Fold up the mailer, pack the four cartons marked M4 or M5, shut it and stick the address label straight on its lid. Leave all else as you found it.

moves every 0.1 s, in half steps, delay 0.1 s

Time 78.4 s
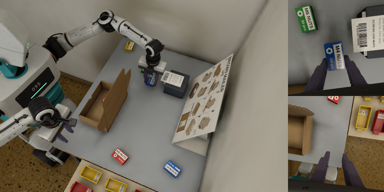C558 R426715334502600505462505408034e363664291 L516739420500600500594501466044e460679470

L488408507500530500500e483462495
L456416526501550498500
L423454548500568500500
L408482561499574502500
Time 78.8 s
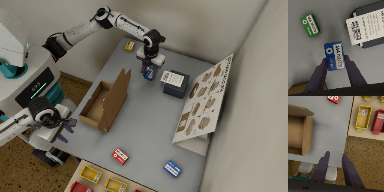C558 R426716333502600505462505408034e363664291 L511725423500600500584500446044e457673473

L401498561499576502500e459524601
L396504551499576502500e460530591
L391504538501576502500e465532571
L393500499501576502500e480518536
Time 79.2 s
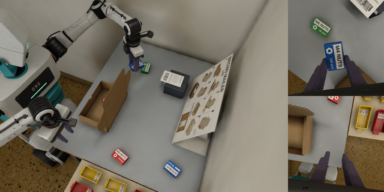C558 R426715334502600505462505408034e363664291 L490723435501600499541499409044e449678495

L402498456501576502500e498496501
L423496424501574502500e513472464
L441496402501570502500e524458438
L449496387499548502500e528452418
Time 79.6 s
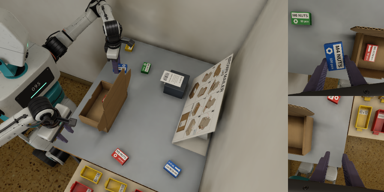C558 R426715334502600505462505408034e363664291 L469723428501600500484500401044e447677497

L451500386499522502500e523454411
L460530399e523472419
L470562418e523494436
L485582453498500501500e522512464
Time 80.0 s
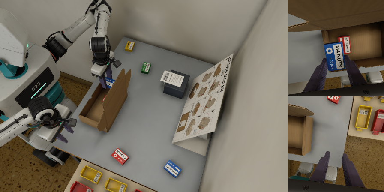C558 R426715333502600505462505408034e363664291 L459724405501600501462501408044e452668478

L496584482
L501572496
L502554499
L502532499
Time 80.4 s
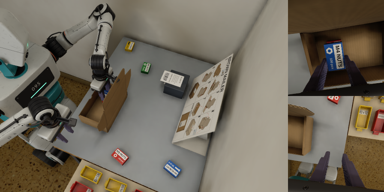C558 R426715334502600505462505408034e363664291 L457741399500600500461500408044e457672474

L500516500500500500514
L500508500
hold
hold
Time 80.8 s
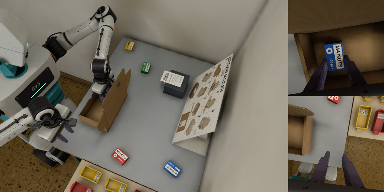C558 R426715334502600505462505408034e363664291 L458746398500600500461500408044e458674473

hold
hold
R528528487497506497500 L500474500
R560550474493512494500 L500448500
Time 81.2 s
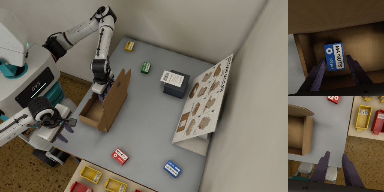C558 R427716333503600505462505408034e363664291 L458746399500600500461500408058e458674473

R586542473492514492500 L501424502e482470504
R599520478490514489528 L504408509e478466507
R606504482490514489500 L509412536e476480527
R608498481490514489500 L518430565e478498552
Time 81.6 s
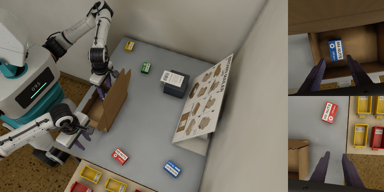C558 R446724328508600498452502412034e373667295 L458728400500600500461500408058e454669474

R610498483490514489500 L527454588e479518571
R607500485490514489500 L530476599498500501500e479536581
R599518485490514489500 L533486604498500501500e477546581
R586538487493514488500 L533488604498500501500e475546572
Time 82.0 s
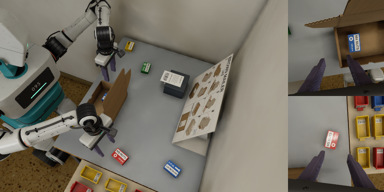C558 R470724324514599490443500418062e387669308 L464719420499600498461498408058e449672489

R554554489494512490500 L529488594498500501500e474542559
R524558494496506493500 L526488583498498501500
R509538498497502495500 L520490567
R502512501 L516494550500500500500
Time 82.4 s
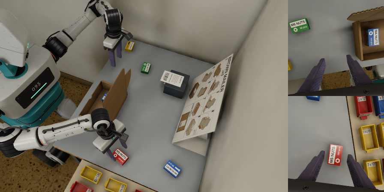C558 R480736322518597485438500422062e395676314 L470716440498600495462494408058e444682503

L509498527
hold
hold
hold
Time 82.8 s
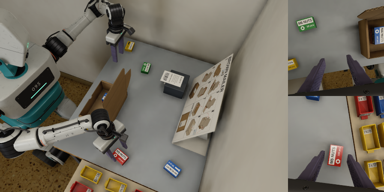C558 R480736322519597485437500422062e395677313 L472716445498600495462494408058e442685506

R500530500500502500497 L500500500
R498560499e503516488
R498566499
R498552501500500500497
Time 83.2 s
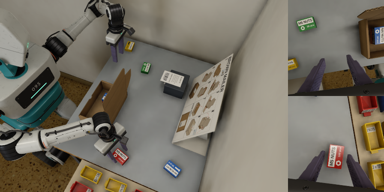C558 R480744322519597485437500423059e395678312 L472716445498600495462495408058e442685506

R500536500500502500497
R500522500500500500497
R500510500500500500497
R500502500500500500496
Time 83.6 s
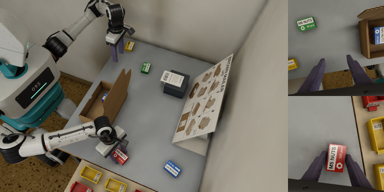C558 R479752322519597484437500423053e395682310 L472716445498600495462495408058e442685506

hold
R500500500500500500497
hold
R500500500500500500497
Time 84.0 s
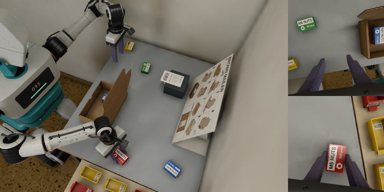C558 R480752322519597484436500423047e395682310 L472716445498600495462495408058e442685506

hold
R500500500500500500497
hold
R500496500
R500484500500500500497
R500466500
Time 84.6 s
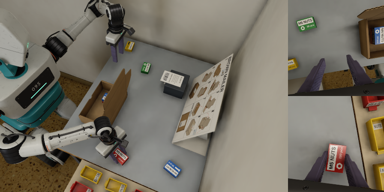C558 R479751322519597485436500423045e395682310 L472716445498600495462495408058e442685506

R500442500
R500430500e494470515
R500454500
R500486500
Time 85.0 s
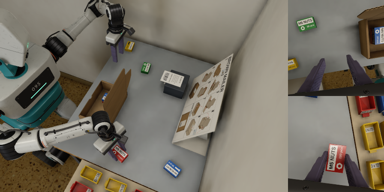C558 R479738322519597484436500423045e394677312 L472715445498600495462495408058e442685506

hold
hold
R493448502
R479406503
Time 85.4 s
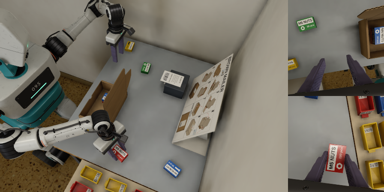C558 R479738322518597485436500423045e395677313 L472716445498600495462495408058e442685506

R444420510e458448481
R412462514e435450450
R391486515e422460436
R380498518e417468439
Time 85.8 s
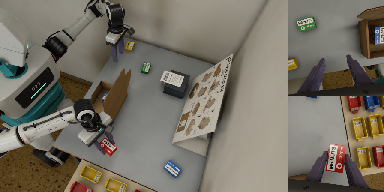C558 R465723325519597484436500423045e385667308 L472715445498600495462495408058e442685506

R376502530501498502500e420476448
R380502541501494502500e430480461
R412502568501488502500e463480490
R455500600501482502500e507480527
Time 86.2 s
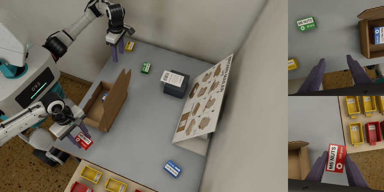C558 R439723332520597485439500421045e368661296 L472715445498600495462495408058e442685506

R503496616499478502500e546482555
R538494617499478502500e568488573
R553496615501478502500e571496583
R557500614502478501500e567506586
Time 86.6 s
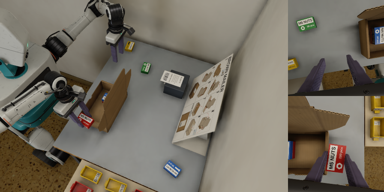C558 R443722360521597488454499411045e379657312 L472715445498600495462495408058e442685506

R550532594502482501500e559518567
R537576563e551530542
R523598531501498498500e537536518
R510596509e525534500
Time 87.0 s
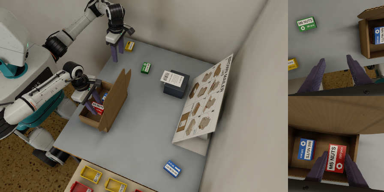C558 R451733375521597490462499408045e389660323 L472715445498600495462495408058e442685506

R504578499e517526492
R501558498e512520493
R501538498e507514496
R500522500502500501517e504508499
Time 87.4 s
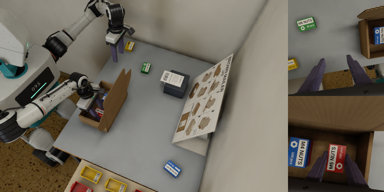C558 R452749375522597490462500408045e394667323 L472716445498600495462495408058e442685506

R500510500
hold
hold
hold
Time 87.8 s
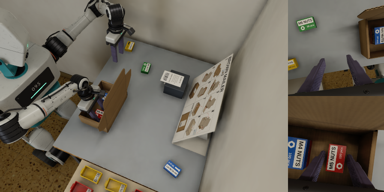C558 R452751375522597491462500408062e394668323 L472716445498600495462495408058e442685506

hold
hold
R500476500
R500442500
R499412498
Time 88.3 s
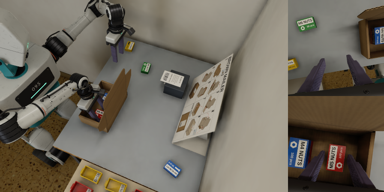C558 R452747375522597491462500408062e394667322 L472716445498600495462495408058e442685506

R497396497
R480402480e463460490
R455416457
R434442437501500502500
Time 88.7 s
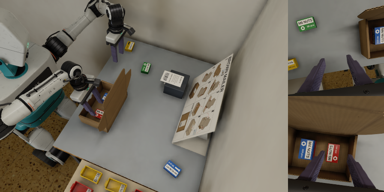C558 R449726372522597491462500408062e388660321 L472716445498600495462495408058e442685506

R423470424504500507500
R418484417509500515500e434508412
R415488416511500520500e432516418
R417490421511500520500e436522428
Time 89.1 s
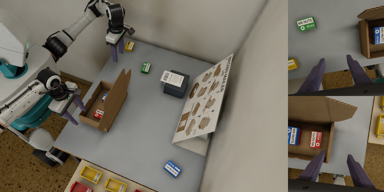C558 R432718355516599496462503408062e373658304 L472716445498600495462495408058e442685506

R426490429510498519500e442524437
R439492441508498517500
R452496452507500512500
R470498472
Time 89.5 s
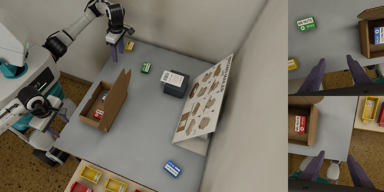C558 R417716341505600504463506407062e360662290 L472715445498600495462495408058e442685506

R488500489501500504500
hold
hold
hold
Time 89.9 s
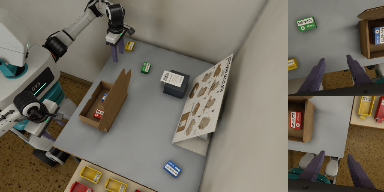C558 R414716338502600505462506408062e357665287 L472716445498600495462495408058e442685506

B500500505
B501500517
B503500532
R501500502 B504500546
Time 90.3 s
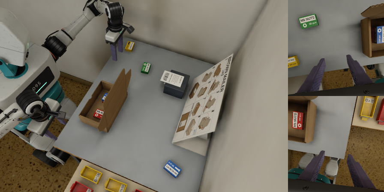C558 R417716340502600505466506406062e360664288 L471715449498600495465495406058e440685508

L499500502 B505500556
B505500564
L499500502 B505501569
Le496496501 B505501569
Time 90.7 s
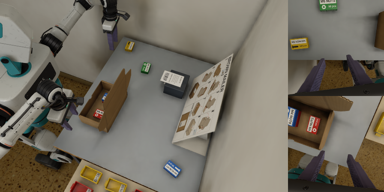C558 R430716353501600506483506402062e381664290 L463715469499600495482495402058e424685521

B505500566
R500500500 B505500560
B504500551
B503500539
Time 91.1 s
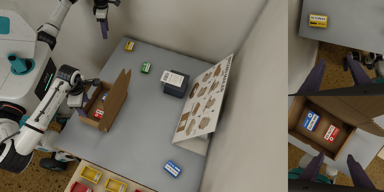C558 R441716369499600506503506400062e406664298 L450715489500600495502495400058e400685532

L501500498 B502500524
R499500498 B501500509
L502500499
hold
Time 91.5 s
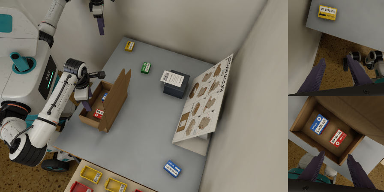C558 R443716374499600505509505401062e416664303 L446716495501600495508495400058e391685536

hold
L500500500
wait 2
R490470460498508493500
R479442420495516488500
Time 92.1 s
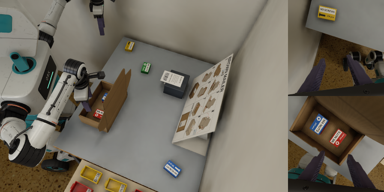C558 R443716374499600506509506401062e416665302 L446715495501600495508495400058e391684535

R480432402493518486500
R495434401493518486500e441498456
R527444406493518486500e446492469
R556456411493518486500e465490485
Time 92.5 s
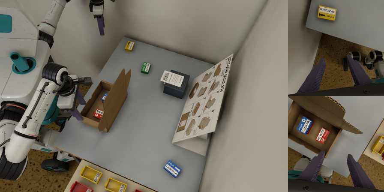C558 R440702354510599501496502400062e403664291 L446716495501600495508495400058e391684535

R585472429491518485500e494496500
R603488444491518485500e509490515
R614498453491518485500e515484522
R617502456492518483500e523490524
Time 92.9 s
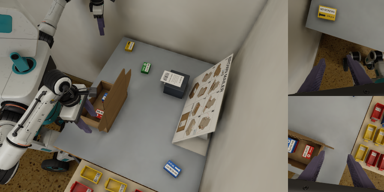C558 R457695338520598495483498402062e399662290 L446716495501600495508495400058e391684535

R616510458492518483500e533500523
R616518460492518481500e537504524
R615528462492518481500e539510525
R613536461494518484500e543514526
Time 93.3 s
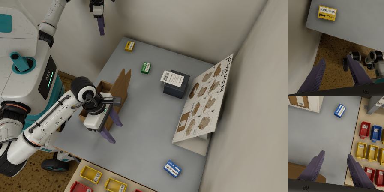C558 R485698328531594485467496406062e408662297 L446716495501600495508495400058e391684535

R613542463494518484500e547522525
R609548464492518481500e549530525
R609552464492518481500e550532530
R609554464492516483500e554532539
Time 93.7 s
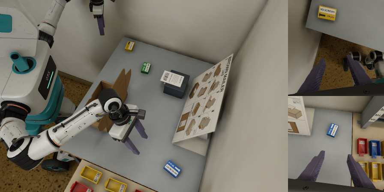C558 R506706320538590477455496411062e416666302 L446716495501600495508495400058e391684535

R608554466492516483500e554536545
R606556468492518481500e555542552
R595566469494518482500
R581578474494516484500
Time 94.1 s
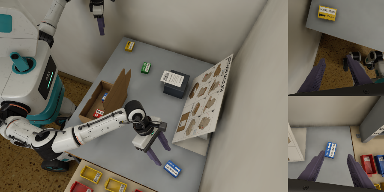C558 R531719311544583466441498419062e431677315 L446715495501600495508495400058e391684535

R554582483495510488500
R526576494
R508548500
hold
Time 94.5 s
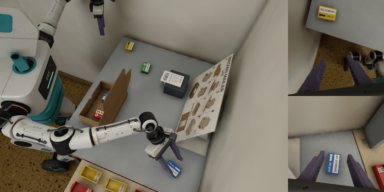C558 R541735307547579461436500423062e436686317 L446715495501600495508495400058e391684535

hold
hold
R501528502500500500497
R501554504e503514497
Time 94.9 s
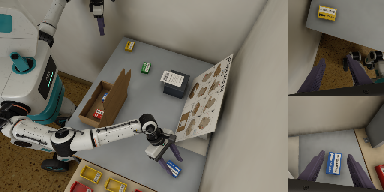C558 R541736308547579461436500423062e436686317 L446715495501600495508495400058e391684535

R499560502500502500500
R499548502500502500497
R500536500500500500500
R500524500500498500497
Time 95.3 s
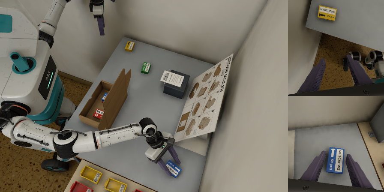C558 R541748308547579460436500423056e437690316 L446715495501600495508495400058e391684535

hold
hold
R500500500500500500497
R500500500
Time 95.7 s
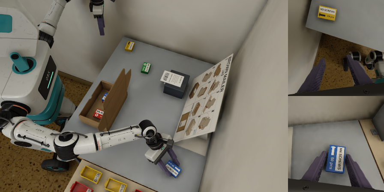C558 R541750308547579461436500423053e437691316 L446715495501600495508495400058e391684535

R500500500500500500497
hold
R500500500500500500497
hold
